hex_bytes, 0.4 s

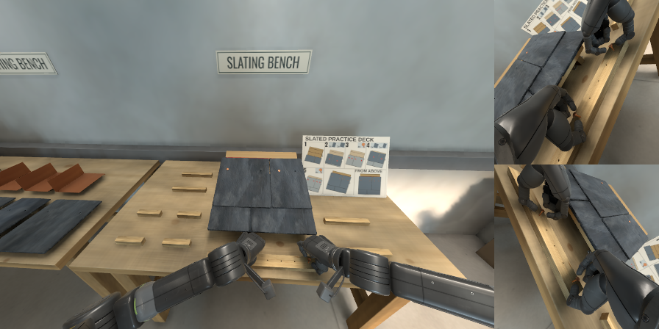R 203 563 291, 5 99 16, -49 -12 87, 10, tips 18 29 106, 18 65 108, 6 43 74, -10 40 66, -21 39 60. L 19 564 301, -3 99 17, -58 12 -81, 11, tips 17 -29 107, 17 -65 108, 7 -43 74, -10 -40 66, -22 -39 60. Base. Head 3 28. Camera 1365, 0 53 85, 100 0 0

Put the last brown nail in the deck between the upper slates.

80E7FB821800800800E798008008008007D97F4800800800800800800800800800800801825800800800EA17FF7DD80180281A801800800800800800800800800800800800800800800
